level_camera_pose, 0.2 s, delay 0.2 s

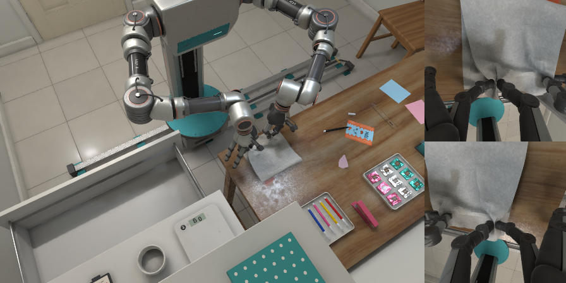R 156 1062 568, 21 98 1, -73 17 -66, 0, tips 0 -11 145, 23 100 132, 0 7 145, -23 99 132. L 256 1070 634, -11 97 -22, -86 -21 -46, 1, tips 0 11 145, 23 -100 131, 0 -8 145, -23 -39 146. Base. Camera 1857, 1 87 49, 100 -1 0
R539766392521598501427517434000t500500500i500500500m500500500r500500500 L564767409489597478414479454001t500500500i500500500m500500500r500500500 B500500500

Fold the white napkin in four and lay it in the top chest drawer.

R538766393t500503499i500503498m500494497r500500501 L562767411489595472413477456000t500497499m500508497
